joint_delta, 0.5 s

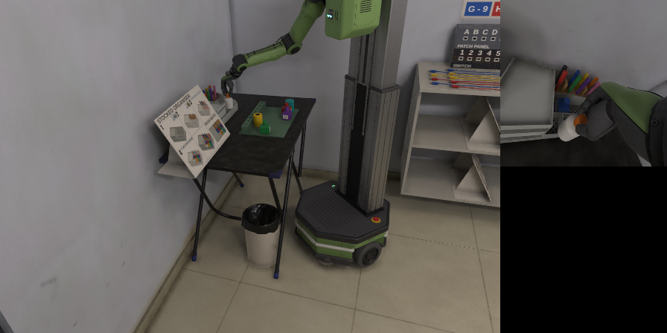R joints -1 38 82 -74 80, 411 -524 843, 0 -3 -100, 23 -97 2, 13, tips 15 33 124, 24 62 125, 6 60 125, -10 43 55. Torso joints 818. Base. Camera 1168 1352 1628, -35 -77 -53, -89 45 -6

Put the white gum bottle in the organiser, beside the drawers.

R561480413587403487t502519493i498490497m500491496r500500500 B500500500
